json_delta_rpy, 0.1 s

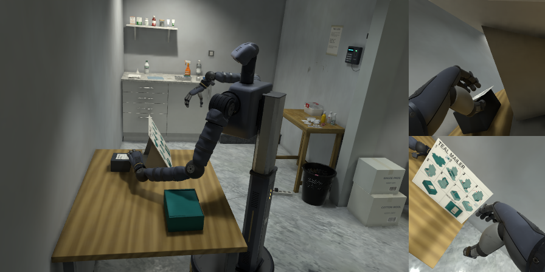R 498 -223 343, 0 0 -100, 65 76 0, 80, tips 15 -1 124, 21 94 125, 4 95 126, -13 95 121, -28 96 107. L 581 263 86, 71 -49 -50, -41 28 -87, 30, tips 15 -24 124, 21 -69 125, 4 -69 125, -13 -70 121, -28 -72 109. Base. Camera -571 1526 861, 46 -82 -34, -86 -51 8

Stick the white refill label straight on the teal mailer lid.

{"left": {"position": {"x": 6.6, "y": -4.8, "z": -1.5}}}
